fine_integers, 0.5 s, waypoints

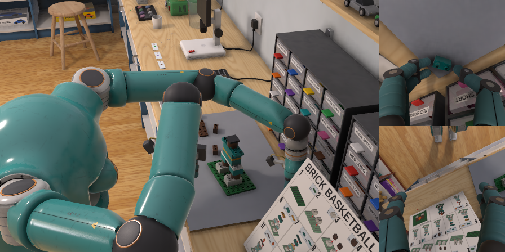R 366 -102 278, 0 1 -100, 9 100 1, 126, tips 0 -75 146, 12 74 147, -12 74 147. L 659 165 34, 10 -8 -99, 38 93 -4, 41, tips 0 30 145, 12 -28 146, -12 -28 146. Base. Camera 446 -827 955, -8 82 -57, 100 9 -1
36641,-10195,27769,1456,31379,123,12610,0,-7490,14558,1152,7364,14674,-1151,7364,14674,65882,16537,3422,5789,29679,-947,4065,0,2962,14499,1151,-2801,14616,-1152,-2825,14626,0,0,0

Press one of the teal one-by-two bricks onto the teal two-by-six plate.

36634,-10192,27776,1454,31378,124,12610,0,-7487,14559,1152,7360,14675,-1151,7360,14675,65876,16569,3300,5779,29671,-937,1724,0,1730,14502,1152,-1585,14623,-1151,-1608,14632,5,-1,0
